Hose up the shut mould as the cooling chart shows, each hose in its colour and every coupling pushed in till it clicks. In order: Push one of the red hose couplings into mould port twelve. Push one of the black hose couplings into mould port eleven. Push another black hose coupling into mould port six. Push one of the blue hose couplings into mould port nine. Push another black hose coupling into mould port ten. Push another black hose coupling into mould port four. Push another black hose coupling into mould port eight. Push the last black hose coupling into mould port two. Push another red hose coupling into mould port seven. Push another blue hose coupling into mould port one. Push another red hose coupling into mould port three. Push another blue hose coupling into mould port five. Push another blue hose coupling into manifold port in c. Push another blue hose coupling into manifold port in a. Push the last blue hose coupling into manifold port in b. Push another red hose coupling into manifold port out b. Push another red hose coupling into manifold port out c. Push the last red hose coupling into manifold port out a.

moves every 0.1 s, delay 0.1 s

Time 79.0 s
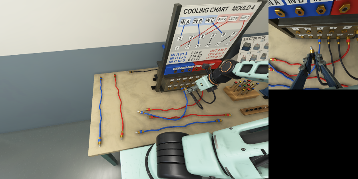C550 R593640362484592536592501539015e596527264 E491550

R529500522501515499500
R523506526501511499500
R511510525
R502511519500502499500
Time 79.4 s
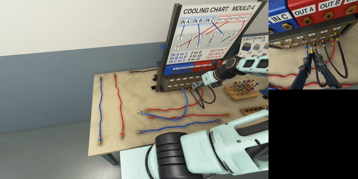C550 R606640371492591540598500519015e596527271 E491550

R498507510e503506510
Re503504501
R500500500501500500500
hold
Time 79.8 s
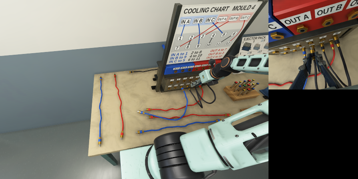C550 R606643376494592540599500517015e597530276 E491550

R500500500
hold
hold
R500500502
R500499505499499500500
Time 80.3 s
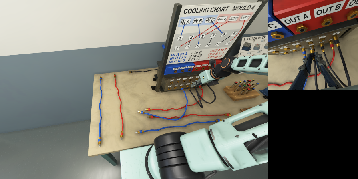C550 R606642376494591540599500517015e597530276 E491550

R500499507
R499500507499500500500
R499500508
R498499511502500500500
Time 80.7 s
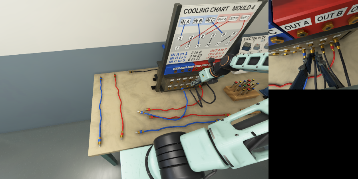C550 R606642378493592539598500517015e597531278 E491550

R498499513503500500500
R497498517504500500500
R497498520504500500500
R496497523505500499500
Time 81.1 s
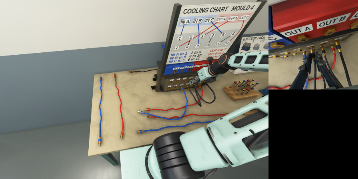C550 R606642381493592539598500517015e598532281 E491550

R496497525506500499500
R496497525
R497497521506499500500
hold
